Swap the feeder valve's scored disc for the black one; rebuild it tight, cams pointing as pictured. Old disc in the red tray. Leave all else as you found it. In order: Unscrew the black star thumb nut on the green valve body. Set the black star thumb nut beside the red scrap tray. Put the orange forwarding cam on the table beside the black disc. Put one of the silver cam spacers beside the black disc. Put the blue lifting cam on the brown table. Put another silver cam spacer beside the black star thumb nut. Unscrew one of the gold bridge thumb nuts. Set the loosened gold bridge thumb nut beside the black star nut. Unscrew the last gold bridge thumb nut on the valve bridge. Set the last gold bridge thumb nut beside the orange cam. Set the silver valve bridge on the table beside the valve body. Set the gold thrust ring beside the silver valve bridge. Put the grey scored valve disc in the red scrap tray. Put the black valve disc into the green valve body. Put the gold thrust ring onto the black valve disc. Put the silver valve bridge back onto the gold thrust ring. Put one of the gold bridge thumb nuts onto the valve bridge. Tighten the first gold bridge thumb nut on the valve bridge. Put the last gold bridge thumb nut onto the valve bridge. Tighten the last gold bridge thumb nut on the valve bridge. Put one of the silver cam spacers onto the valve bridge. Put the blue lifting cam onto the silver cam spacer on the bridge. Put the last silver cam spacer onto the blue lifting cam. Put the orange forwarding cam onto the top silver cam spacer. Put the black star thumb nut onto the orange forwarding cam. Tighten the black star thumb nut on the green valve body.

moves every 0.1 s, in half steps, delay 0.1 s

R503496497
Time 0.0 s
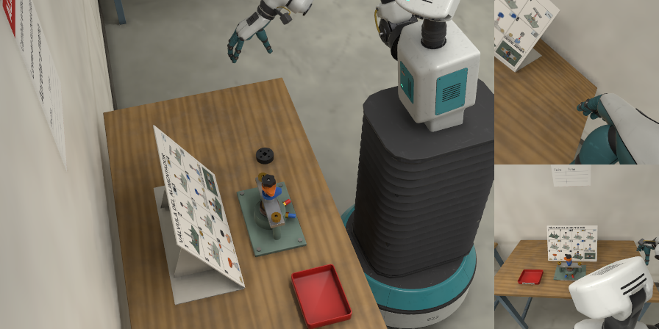C548 R490824664500600500404500472096t515488623i521606624m504606625r487607622l472604602e578742709

hold
Ri501500500r500489501l500498501
Ri502500500m501500500r500458494l502476507
Rm502500500r502436467l506446496
Rm502500500r503448447l507438468
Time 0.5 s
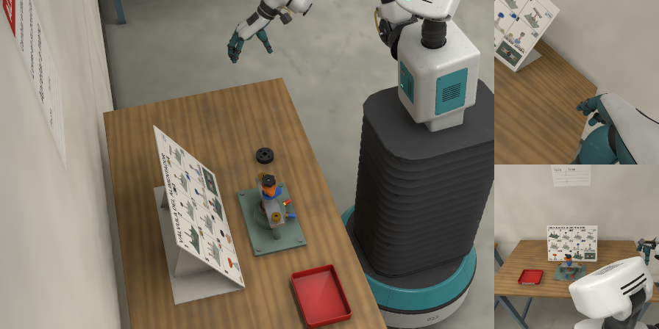C548 R490824664500600500404500471096t515488623i523605624m505606625r488564615l474578609e578742708

Ri501500500r502475456l504461454
Rl502488462
hold
Rr500501495l501500494
R502492499r500500498l500500498
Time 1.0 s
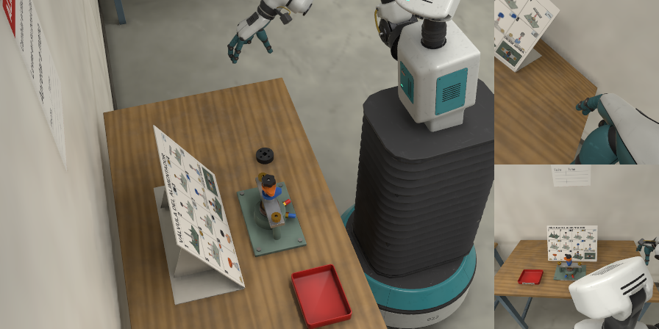C548 R490824664500600500404500471096t515488623i524605624m506606625r490539570l479539561e578742708

R503484500r500500498l500500499e501494507
R504472499r500500498e502482512
R506458500500500503500r500500498e502468512
R507444499500500503500r500501499e509458508
R511426501498500504500r500501499e520450504
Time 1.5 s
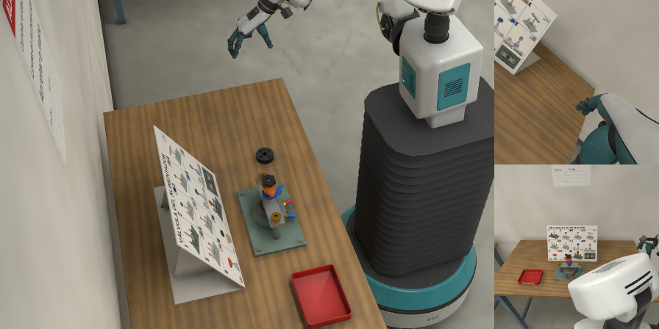C548 R491817664499600499404499471096t515488623i524605624m506606625r490540567l479539560e579735709

R514412501498500507500e531446508
R514420501e526450512
R511426501500500506500e520454514
R508432501e516454513
R508434501500500503500e516454513
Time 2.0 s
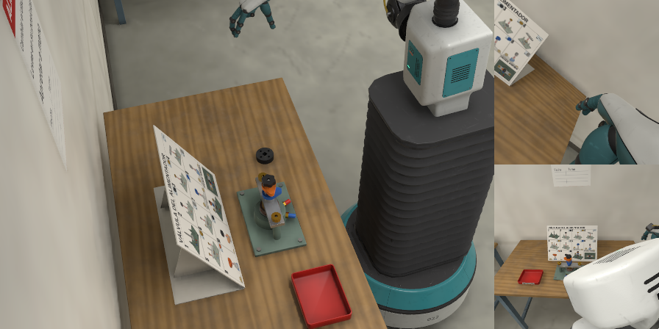C548 R493798665494600498404494472096t515488623i524605624m506606625r490540566l479539560e586721709

R510436499500500503500e515454511
R510434499500500503500e515456511
R509436498500500503500e513456512
R507436499e512454511
R507434499500500503500e510454512
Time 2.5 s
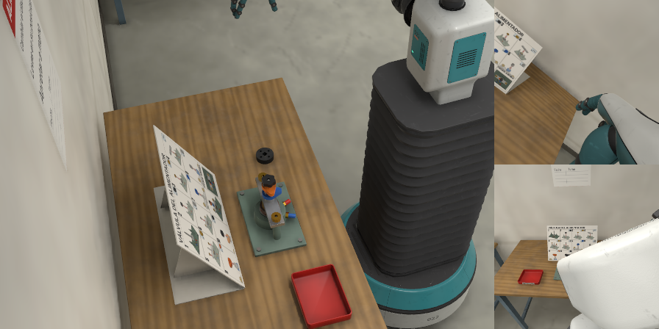C548 R495782665492600497405491472096t515488623i524605624m506606625r490540566l479539560e590708710

R507434499e513454512
R506436498498500501500e510454512
R506438498e508456512
R503440497500500500500e506454510
R503442497501500502500e503456510
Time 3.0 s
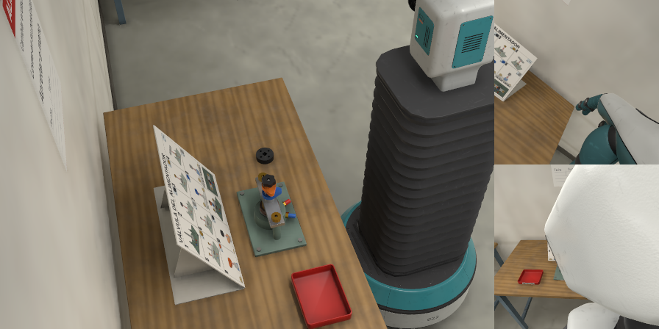C548 R496767666490599496405489472096t515488623i524605624m506606625r490540566l479539560e592695711

R503450497e499456508
R503460497e494466518
R500472497e493478519
R500484497
hold
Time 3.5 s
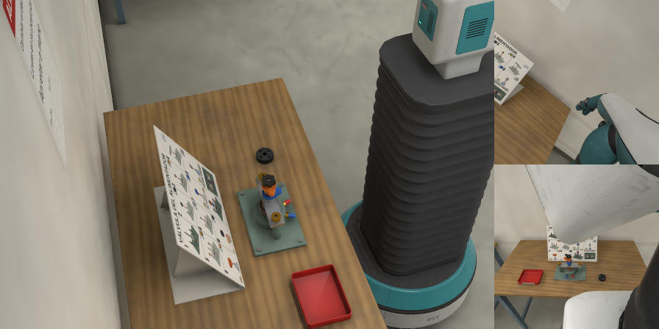C548 R497758666489599497405489472096t515488623i524605624m506606625r490540566l479539560e592686713

hold
hold
hold
hold
B500501500
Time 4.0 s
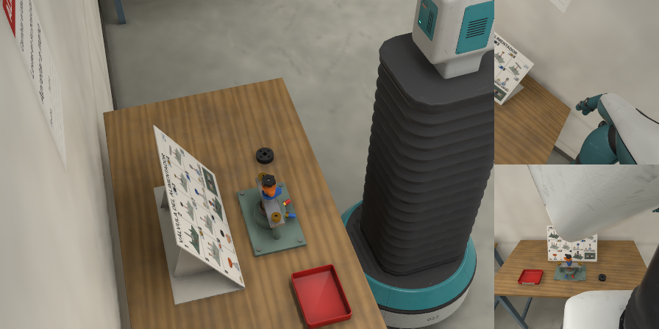C548 R497758666489599497405489472096t515488623i524605624m506606625r490540566l479539560e592686712

B501506502
B502515504
B503525507
B503535510
B504544512
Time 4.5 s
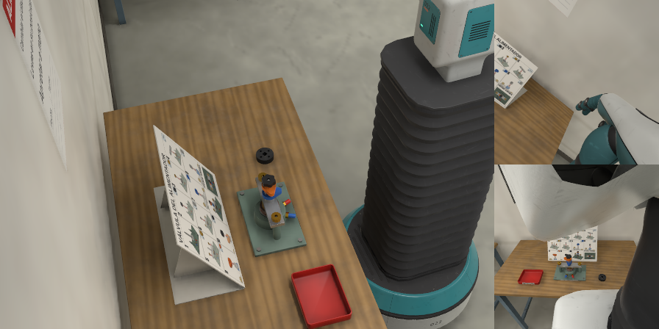C548 R498759654490599496405489470096t515488623i524605624m506606625r490540566l479539560e593685700

B505551514
B506557516
B506562518
B506566518
B507570519
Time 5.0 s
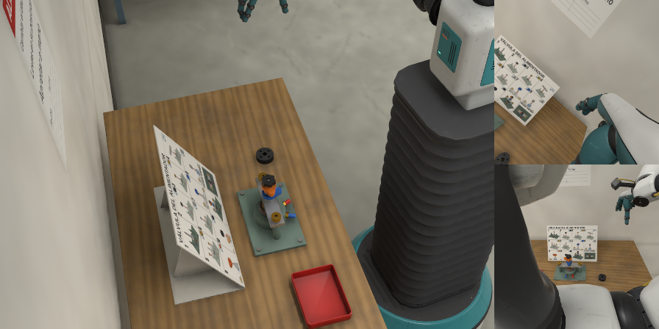C548 R503758616490599496407489464096t515488623i524605624m506606625r490540566l479539560e595686668

B507569519
B507570520
B506568520
B506565518
B506559516
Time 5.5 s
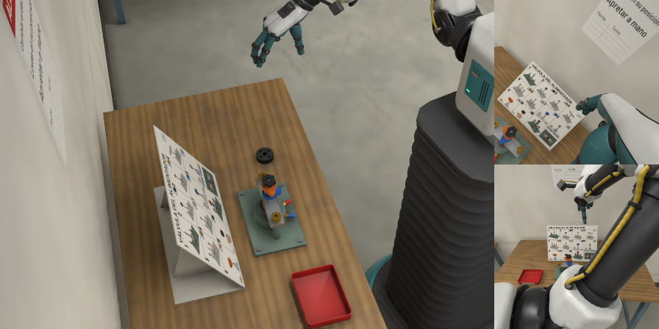C548 R512758570490599495410489458096t515488623i524605624m506606625r490540566l479539560e600686631

B505554515
B504547513
B504538511
B503529509
B502521506
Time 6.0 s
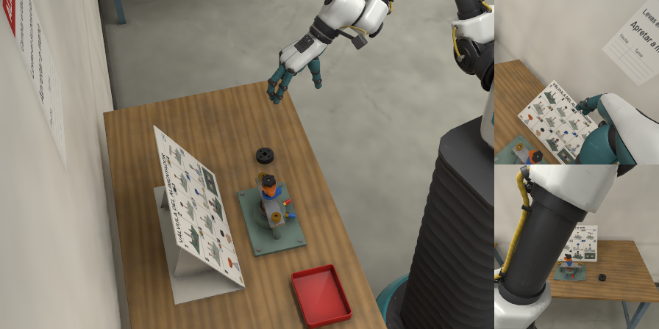C548 R520758542490599495412489454096t515488623i524605624m506606625r490540566l479539560e604687608

B501511503
hold
hold
hold
hold
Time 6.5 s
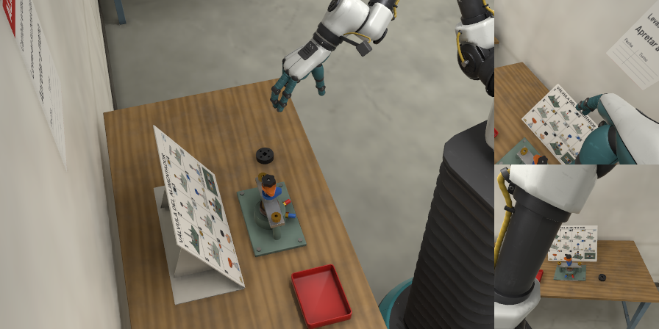C548 R521758541490599494412489453096t515488623i524605624m506606625r490540566l479539560e605687605

hold
hold
hold
R500498500
hold
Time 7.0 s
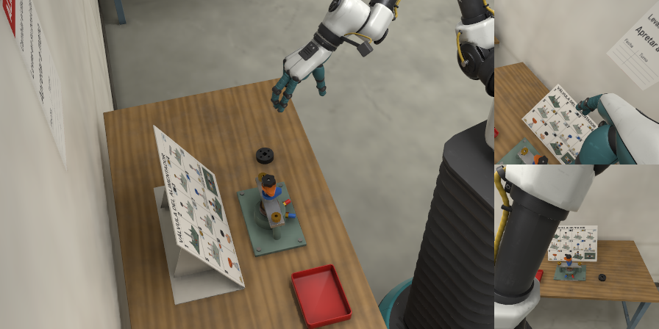C548 R521758539490599495412489453096t515488623i524605624m506606625r490540566l479539560e605686604

hold
hold
E492501
E470504
E439509
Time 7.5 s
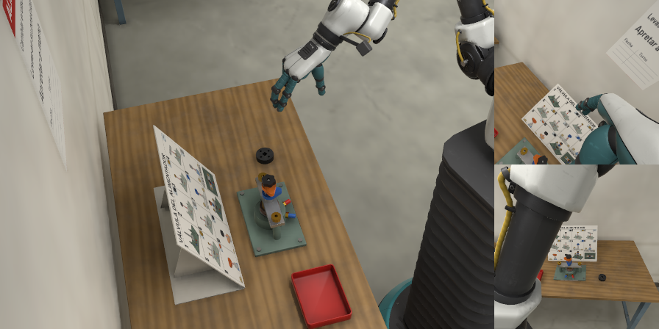C548 R521758540490599494412489453096t515488623i524605624m506606625r490540566l479539560e605686604

E406513
E378517
E358520
E349522
E353521
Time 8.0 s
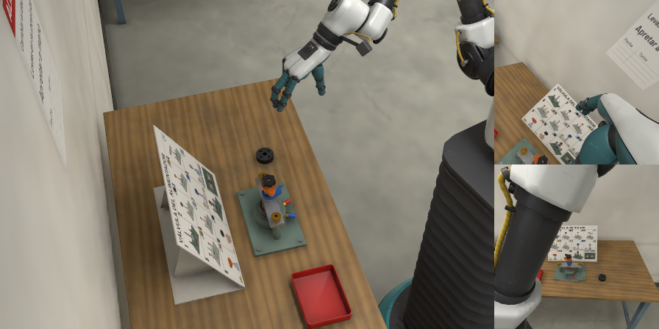C548 R521758540490599494412489453096t515488623i524605624m506606625r490540566l479539560e605687604

E367519
E392515
E425511
hold
hold
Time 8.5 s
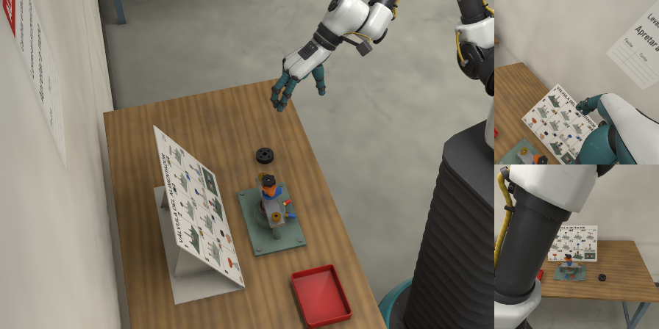C548 R521758540490599494412489453096t515488623i524605624m506606625r490540566l479539560e605686604

hold
hold
hold
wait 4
R500498500
R498498502500498502500
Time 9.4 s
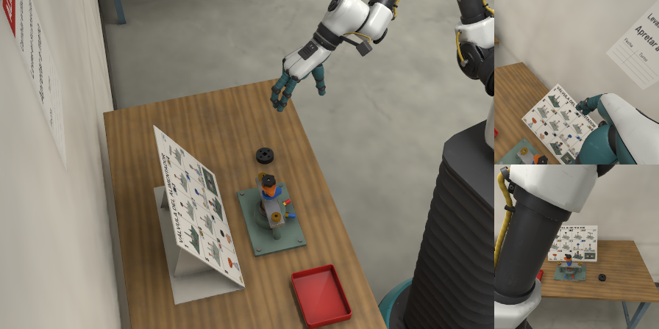C548 R521758540490599495412489453096t515488623i524605624m506606625r490540566l479539560e605687605

R496496503503496504500
R495496505503496506500
R493496507503496506500
R493498509503494506500
R489496510503494508500
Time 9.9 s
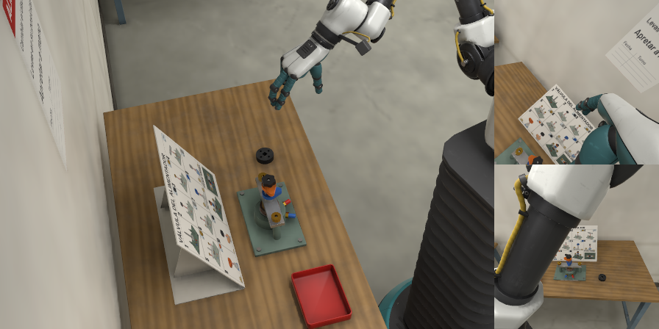C548 R519758542487599496415486450096t515488623i524605624m506606625r490540566l479539560e603690610

R487496510504494510500
R488496512504494512500
R486496512502494512500
R484496515502494514500
R480496517503494516500
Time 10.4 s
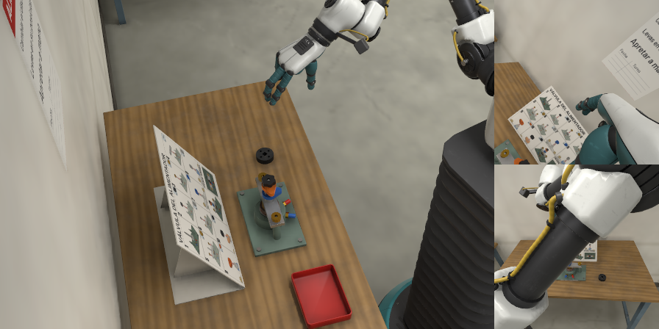C548 R515758546477597497419480445096t515488623i524605624m506606625r490540566l479539560e599700620

R480496515505494517500
R478496516503496520500
R476494516503496520500
R477494518501498522500
R475492518502500524500
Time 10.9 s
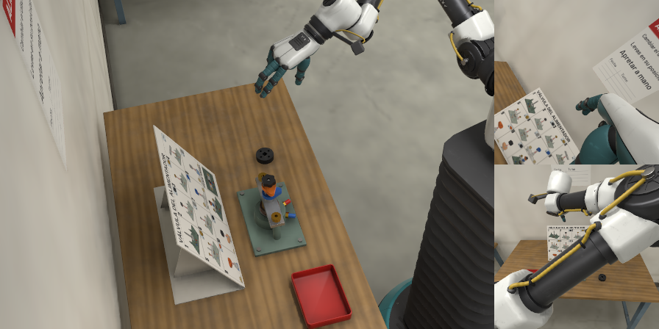C548 R508757551462592499426468441096t515488623i524605624m506606625r490540566l479539560e594716631

R475492518500502524500
R473492521500504524500
R475492520500506526500
R475490520498508529500
R477488520498510529500
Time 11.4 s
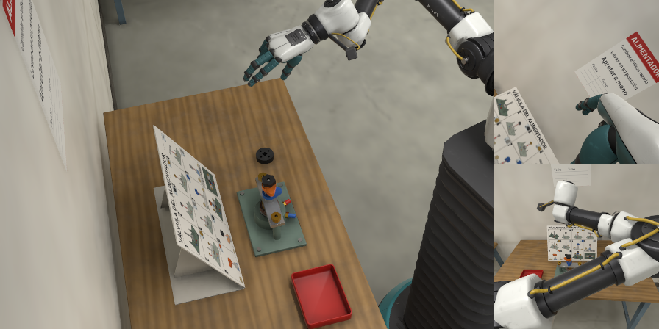C548 R501755557442582500432452444096t515488623i524605624m506606625r490540566l479539560e589739638

R479490522496514527500
R482490525496516527500
R486490525494518527500
R488492526492520526500
R492494528492524524500
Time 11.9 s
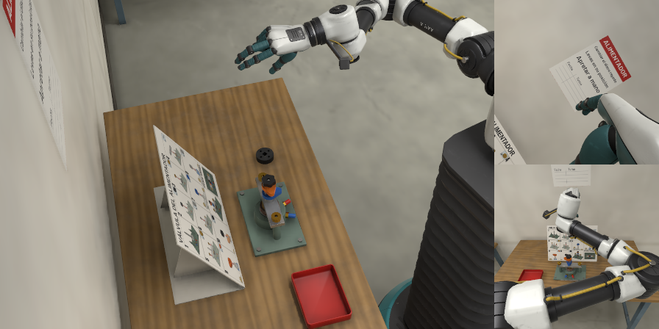C548 R496753565425566506438435456096t515488623i524605624m506606625r490540566l479539560e585767636

R496496529489526522500e492608463
R500498528489528522500e493606457
R504502528489528520500e496608448
R511504529489532518500
R515508530486534516500
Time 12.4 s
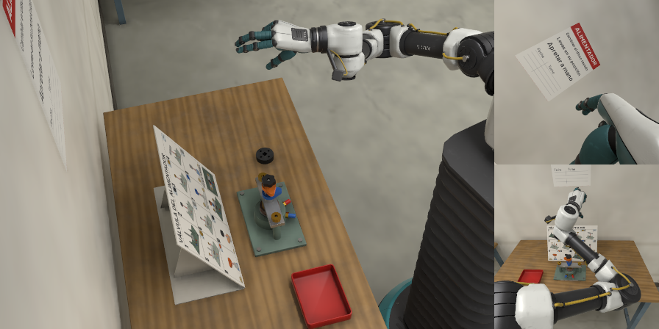C548 R496753574418554519443421478096t515488623i524605624m506606625r490540566l479539560e584794625

R519514527486534512500
R519522529483534509500
R519530527480534503500
R514542526477534498500
R509556519474532490500
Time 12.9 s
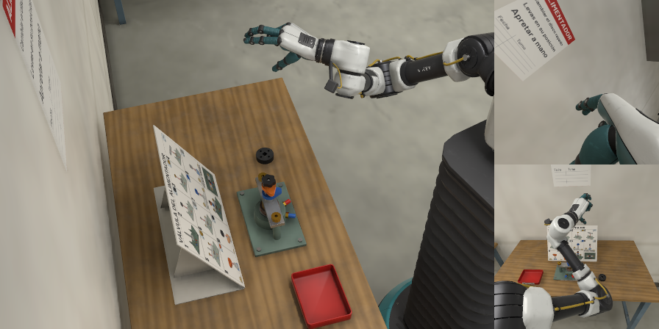C548 R501760582423554533445417508096t515488623i524605624m506606625r490540566l479539560e585813607

R502570512471532484500
R496582503470530478500
R493592493468526475500
R491598481467524471500
R491602471466522467500
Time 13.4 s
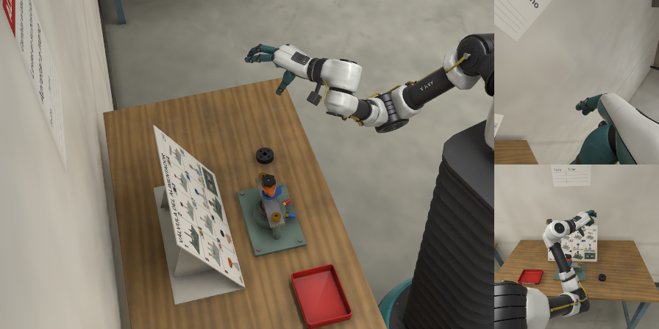C548 R500782583443576533437435542096t515488623i524605624m506606625r490540566l479539560e585823586

R493604459466520465500
R498598450470516466500
R503590443473514468500
R507580440475512468500
R511572440477510469500
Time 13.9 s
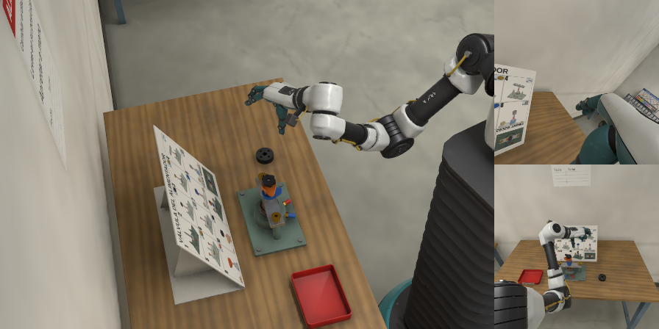C548 R501808570472595516430468565096t515488623i524605624m506606625r490540566l479539560e586825567

R513562441479508473500
R515554443482508475500
R516542449486506478500
R517534455489504482500
R516526461492504485500
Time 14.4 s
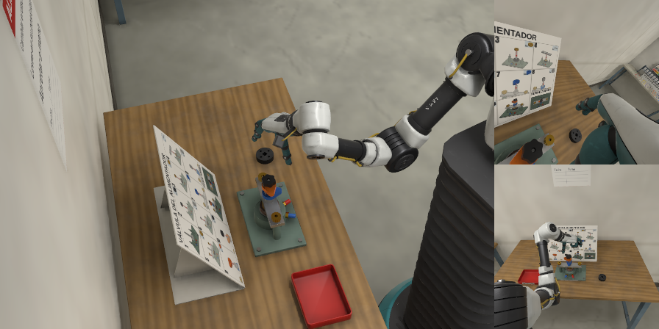C548 R505822556493600504431493572096t515488623i524605624m506606625r490540566l479539560e586824555

R513518470492502489500
R511512478495502493500
R508506487497500494500
hold
hold
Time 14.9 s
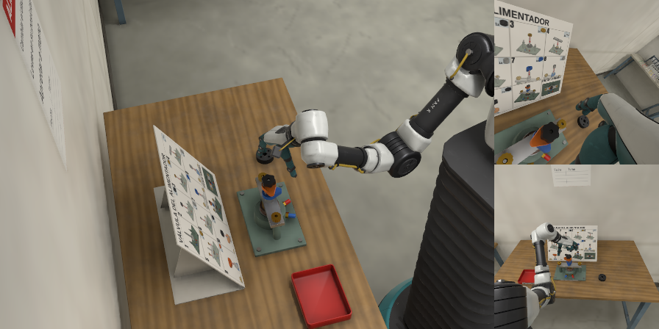C548 R507825551500600500431500573096t515488623i524605624m506606625r490540566l479539560e586823552

hold
hold
hold
R504494499
R506492497
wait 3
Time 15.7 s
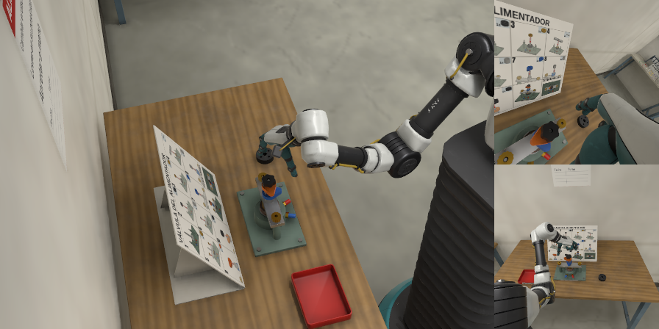C548 R507825550500600500431500573096t515488623i524605624m506606625r490540566l479539560e586823551

R498498498500506500500
R492500499500512500500t500505501i500493501m500494500
R483504497500520500500t500512501i500485501m500488500
R479512495500528502500t500512501i500486501m500488500
R479522495500536502500t500513500i500489500m500488500
R483530497500540500500t500512500i500489500m500488500
